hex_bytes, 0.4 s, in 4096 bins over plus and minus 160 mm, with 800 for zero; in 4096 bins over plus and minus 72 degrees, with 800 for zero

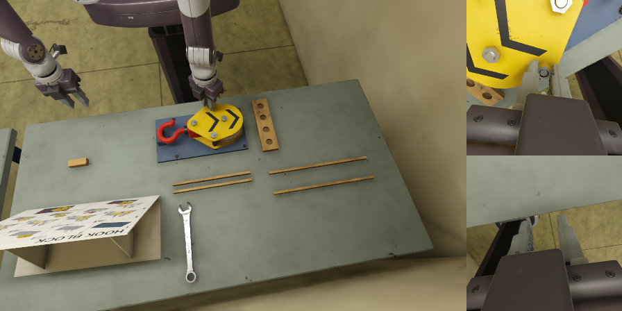R -491 670 473, 0 100 1, -99 0 -15, 35. L -83 713 497, 0 100 0, -81 0 59, 18. Base. Camera 816, 0 92 40, 100 0 0

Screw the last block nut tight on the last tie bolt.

800800800800800800A067FF7FE8028057FBD7FFFF800800800
